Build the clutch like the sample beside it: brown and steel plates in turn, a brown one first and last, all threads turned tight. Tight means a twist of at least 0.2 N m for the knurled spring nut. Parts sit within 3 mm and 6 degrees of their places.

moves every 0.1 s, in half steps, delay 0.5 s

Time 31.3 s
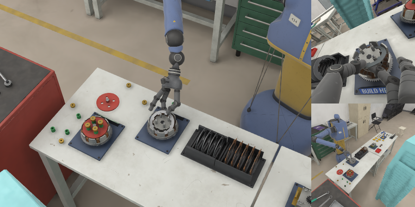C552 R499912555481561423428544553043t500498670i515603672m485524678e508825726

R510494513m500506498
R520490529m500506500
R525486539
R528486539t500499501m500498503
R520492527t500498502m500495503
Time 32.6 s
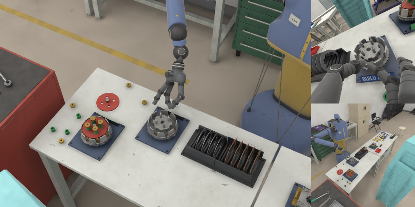C552 R504910564481561423428545553045t500496672i515603672m485523678e510825735

hold
R522480489
R542466475500502497500e496480473
R567460457502514488500e492468441
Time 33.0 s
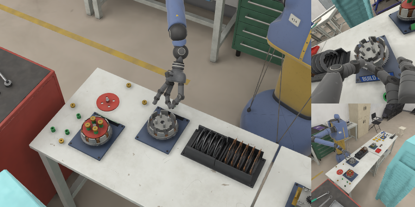C552 R504910564481561423428545553046t500495673i515603672m485523678e510825735

R583462444504526477500
R580468444504536470500
R565474453505542463500
R559478458505546460500
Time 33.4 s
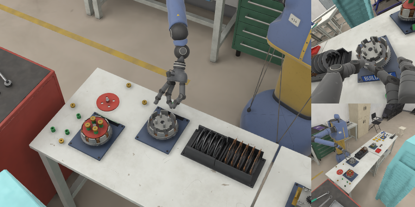C552 R507907562482561423428545553046t500495673i515603672m485523678e510825734

R559480458505548460500
R560480456505548457500
R561480452506550455500
R565482447506556453500
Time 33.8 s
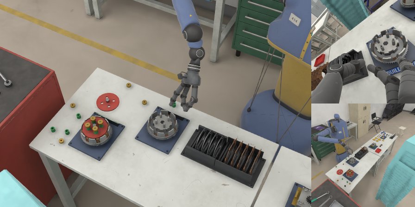C552 R522901551478566429450555567046t500495673i515603672m485523678e508817717

R570482444507560448500e524478390
R573484443506562445500e526486397
R573484441506562445500e525500404
R574486439506562445500e523510413
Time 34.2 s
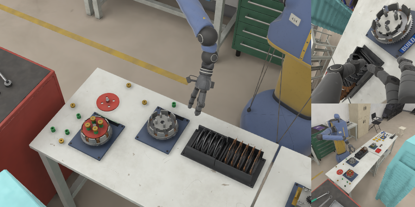C552 R534897543477576438496562578046t500495673i515603672m485523678e509809695

R576490436504556451500
R580494431502546460500
R574504436502530473500
R555510449502514488500
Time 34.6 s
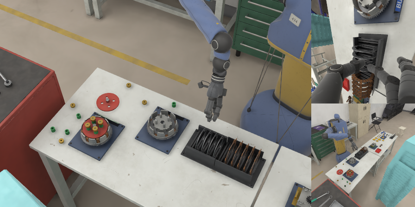C552 R549894531485586451552549569046t500495673i515603672m485523678e514804671

R533510470500504497500
R516504487
Re500500500
hold
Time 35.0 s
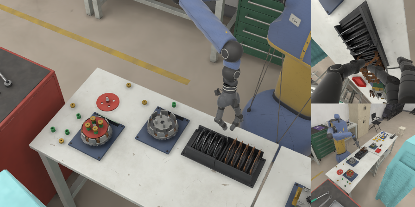C552 R566893517497590457587523543046t500495673i515603672m485523678e520807652

hold
R503516497500498500500
R501532493500496500500
R498538490
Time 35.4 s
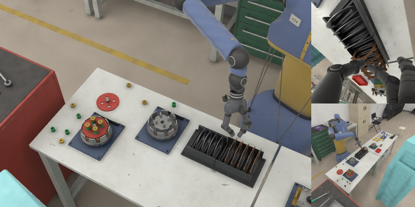C552 R572896511499591458589520540046t500495673i515603672m485523678e523810643

R496532489
R496528492
R498522493
hold
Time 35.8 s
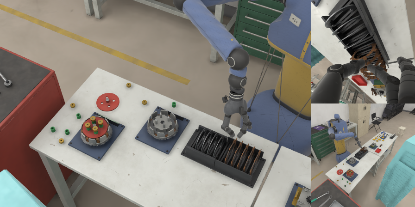C552 R572898511499591457589520541046t500495673i515603672m485523678e523810643

R501502498
hold
hold
hold
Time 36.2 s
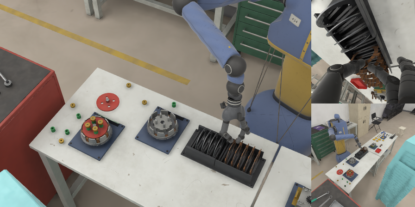C552 R570905508499590457589520542046t500495673i515603672m485523678e523815641

hold
R503498500
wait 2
R503498500t500510494m500484495
Rm500483494
Rm500484494
R503498500t500507496m500483492
Rt500508496
Rt500510496
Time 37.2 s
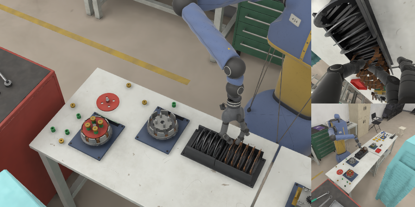C552 R570906508499590457589520542046t500495673i515603672m485523678e523816641

Rt500511495
Rt500512494
Rt500513492
hold
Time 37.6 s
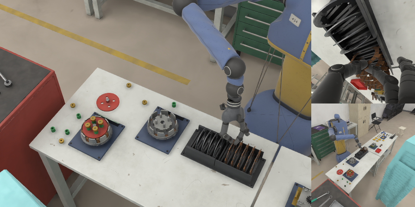C552 R570907508499590457589520542035t500500670i515603672m485514675e523816641

hold
R503484500
R503466500
R502448501e505470504
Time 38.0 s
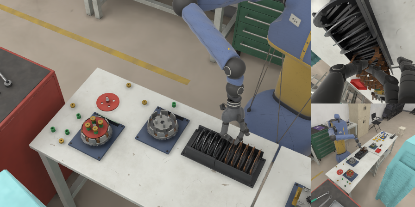C552 R570907508499590457589520542033t500503670i515603672m485514675e523816641

R503434503
R503410500
R500390500
R485388508e507442519
R468402520502496504500e502446533
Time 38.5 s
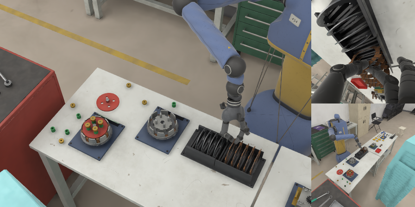C552 R570903508499590457589520542033t500504669i515603672m485515675e523815641

R444424536500484518500e496450546
R427448551500472534500e492454556
R422474557500460550500e493458559
R429496558501452561500
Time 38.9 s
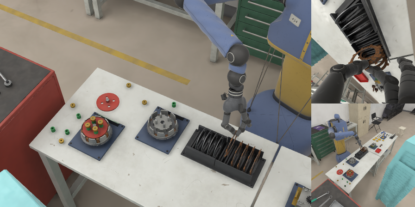C552 R570885508499590457588520542033t500504669i515603672m485515675e525804643

R432510558503448565500
R430522559502448567500
R428532562500448565500e470514587
R428536562502448564500e465526598
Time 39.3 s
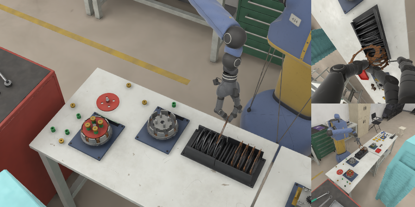C552 R557869516492590457580532551033t500504669i515603672m485515675e524792653

R433536559501452558500e468528601
R440536554501458552500e469538607
R441536550500462547500e469556609
R439540548500466541500e470572615
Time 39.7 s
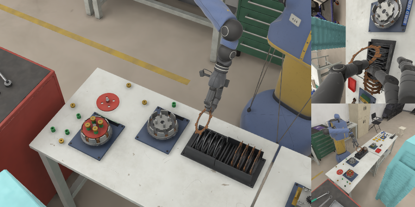C552 R540870528469581450533558574032t500504669i515603672m485515675e521787668

R439538545499470536500e474576616
R435542544500476528500e481578611
R425548547500486516500e488572602
R433550540498494506500e493562580
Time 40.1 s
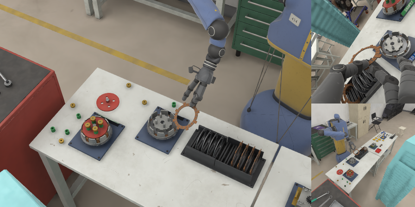C552 R526877539458567439484561577032t500504669i515603672m485515675e515792689

R453544529
R477532515
hold
R501498498
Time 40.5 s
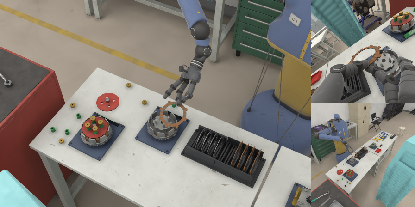C552 R510887550456553428447549569032t500504669i515603672m485515675e510806711

R503496500
hold
R503506500506500499500
R503520497515500494500
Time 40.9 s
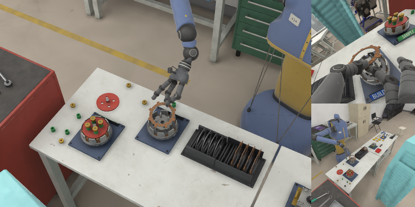C552 R499897557456552427444548567032t500504669i515603672m485515675e509815723

R504530495518500494500
R504534498511500496500
R502536501504500498500
R502534501e496514492
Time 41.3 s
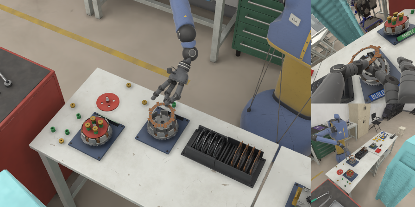C552 R498897557456552426444548567032t500504669i515603672m485515675e509816723

R503524500e498508493
Re498508499
hold
hold
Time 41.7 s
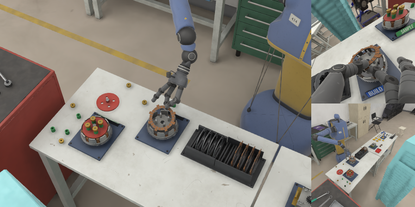C552 R498904557458560432445544572032t500504669i515603672m485515675e509814717

hold
Rt500491505m500508498
Rt500486508
Rt500481509m500508498
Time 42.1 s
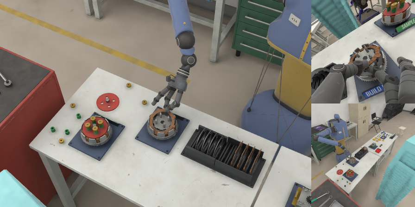C552 R498910556459560432446544572032t500504669i515603672m485515675e508816716

Rt500490505m500510500
Rt500503498m500505501
Rt500510496m500501502
Rt500509496
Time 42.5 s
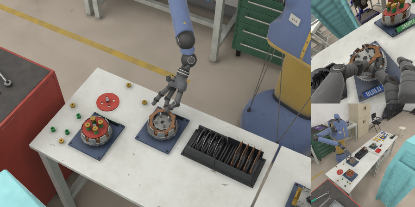C552 R498910556459560432446544572034t500503670i515603672m485516675e508816716

Rm500497501
Rm500498500
Rt500501499
Rm500498499
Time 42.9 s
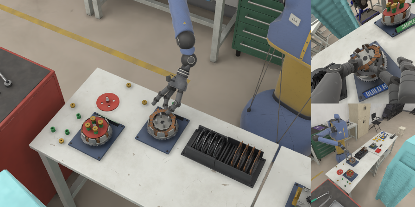C552 R498910557459560432446544572054t500489677i515603672m485527674e508816716

hold
R505496504m500497499
R514494517
R523490532m500499500
R526486540m500501500
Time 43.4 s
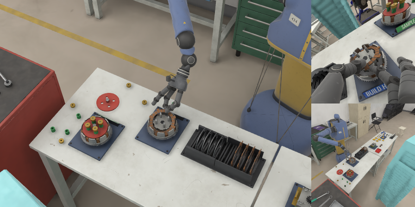C552 R498910557459560432446544572044t500498673i515603672m485525675e508816716

R525488536m500501501
R515492520t500498501m500501502
R506496505t500497501m500500503
hold
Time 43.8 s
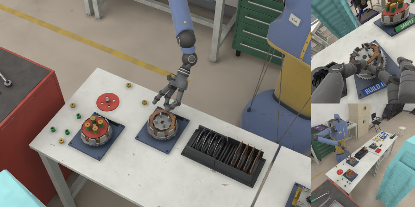C552 R500909559459560432446544572042t500498673i515603672m485523674e508816718

Rt500498500
Rm500499501
hold
R503496503
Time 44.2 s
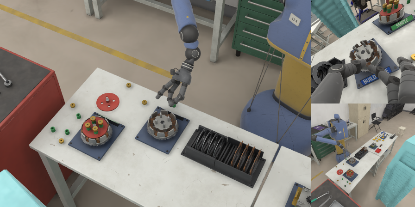C552 R504908565459560432446544572044t500497673i515603672m485524676e509817724

Rm500499500
hold
R503496500
hold
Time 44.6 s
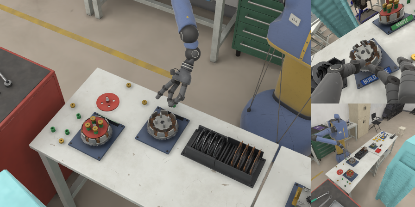C552 R504908565459560432446544572046t500495673i515603672m485523678e509817724

hold
R517480488
R532464477501504496500
R543458463500518482500e496486439
R548464454498532467500e494496417
R544472453499542457500e497488404
R537476458498546452500e504474407
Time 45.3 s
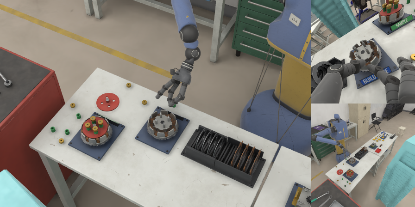C552 R504908565459560432446544572045t500495673i515603672m485523678e509816725

R537478458498550449500e508470408
R540478455498554446500e510476412
R541478451496556442500e511486418
R539482449497556441500e508498431
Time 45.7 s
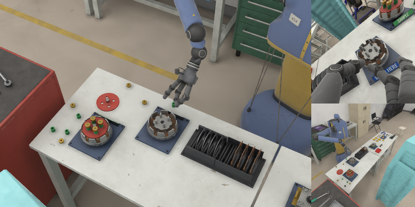C552 R511901559459565436461551577045t500495673i515603672m485523678e508813712

R539486449497556441500e506510440
R541490451497556441500e504520449
R539494449496552445500
R539496447497548451500
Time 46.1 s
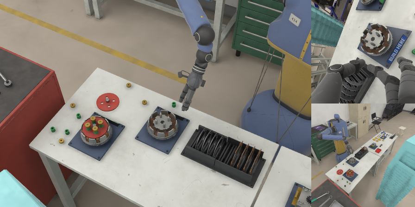C552 R519897550466578448512558580045t500495673i515603672m485523678e510807693

R541506448498534462500
R535512454498518480500
R524512468498506493500
R511504486
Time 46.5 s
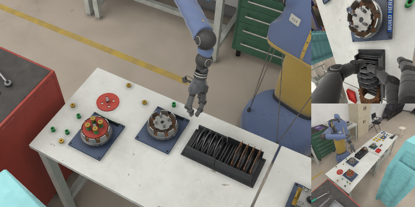C552 R528895539484589457566542562045t500495673i515603672m485523678e512808679

hold
hold
R497514495
R493530486499498502500
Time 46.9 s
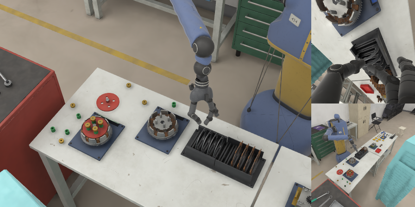C552 R536897528498591458589521541045t500495673i515603672m485523678e513814669

R492536485
R495530488e500514490
R496528492e500514490
R498522493
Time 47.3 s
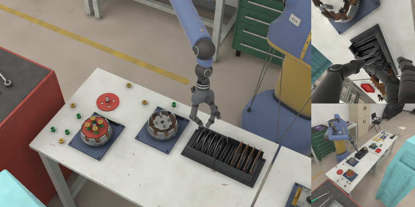C552 R537897526499591458589520541045t500495673i515603672m485523678e513815668

R499512494
R501502498
hold
hold
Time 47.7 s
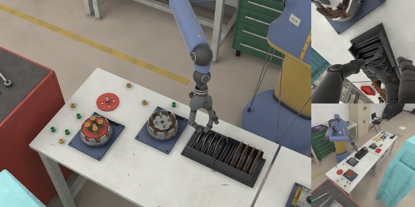C552 R535905523499590457589521542045t500495673i515603672m485523678e513818665

Rt500510494m500491501
Rm500483494
Rm500483493
Rm500483493
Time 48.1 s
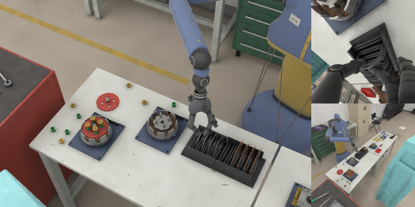C552 R535908522499590457589521541045t500495673i515603672m485523678e513820665

Rt500504498m500483492
hold
Rt500505498
Rt500506498
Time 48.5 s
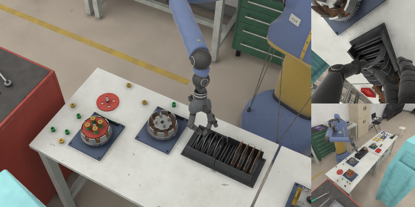C552 R535908522499590457589521541035t500502669i515603672m485516678e513820665

Rt500508497
hold
hold
R503482500
R503466500
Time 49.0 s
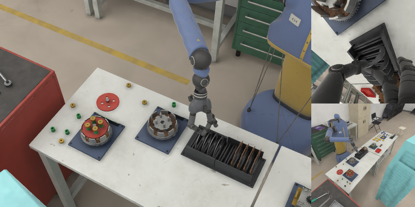C552 R535908522499590457589521541033t500501669i515603672m485512676e513820665

R503450500
R504438501502500501500
R504416501
R502396501e512446502
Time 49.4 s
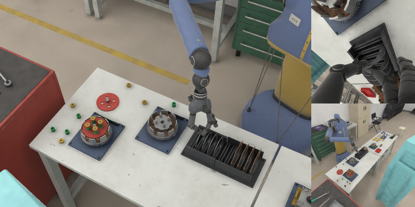C552 R535908522499590457589521541032t500503670i515603672m485512676e513820665

R491394508500496503500e511444509
R480406515498492509500e506452521
R472432524495480525500
R474460531492466540500
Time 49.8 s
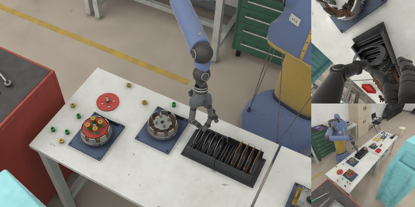C552 R535897523498591458588521542032t500503669i515603672m485512676e513815665

R479482535491456552500
R479494537490452559500
R478504539489450561500
R478510542487450559500e480526593
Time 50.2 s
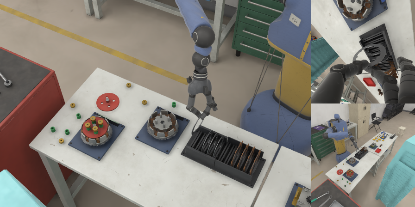C552 R531876525496590456585526545032t500503669i515603672m485512676e515804668

R477520543488450558500e480538603
R476524542490452556500e483538608
R475526539488456552500e486548608
R475524536489460548500
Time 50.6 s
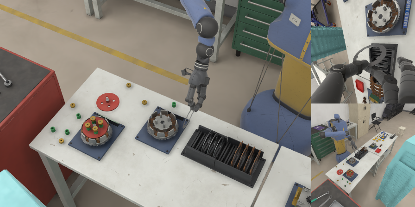C552 R525873532478581445549558565032t500503669i515603672m485512676e514799680

R475528536490460546500
R473530535490460544500
R469532534488462542500
R462536536490464541500e507566589
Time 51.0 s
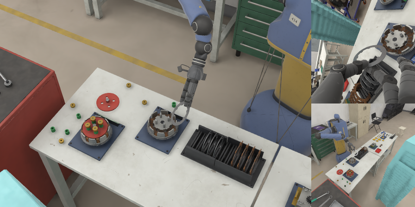C552 R519877541469564430495573568032t500503669i515603672m485512676e510804701

R448546540492470535500
R444552539492478525500
R457550530495488512500
R476538516
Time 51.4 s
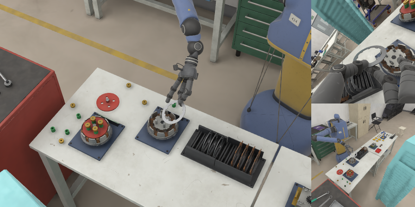C552 R512883548472548417452568556032t500503669i515603672m485512676e508817722

R491518505
hold
hold
hold
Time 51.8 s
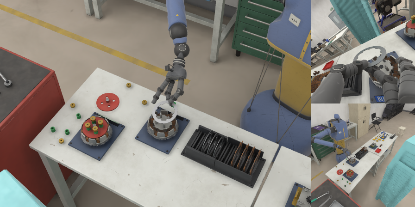C552 R502894556478539410429556542032t500503669i515603672m485512676e510829738

hold
R504496498
hold
R504496498
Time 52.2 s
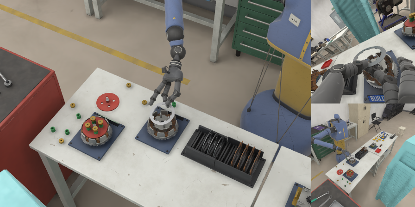C552 R499898558479538410428556541032t500503669i515603672m485512676e510833741

hold
hold
R503510497511498506500
R502526494522498511500
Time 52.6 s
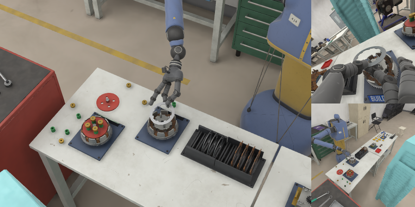C552 R499898557479538410428556541032t500503669i515603672m485512676e510833741

R502532494521498509500e492480465
R503534497513500506500e495490475
R502536501
R503538503503500500500
R501520498505500497500t500501497
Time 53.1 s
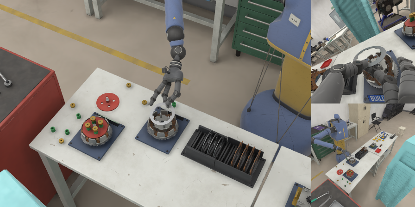C552 R499899557479540411427554542032t500503669i515603672m485512676e510832739

R501508493512500495500t500500497
R499500492514500493500t500500497
R499500494515500492500
R500498497t500505498
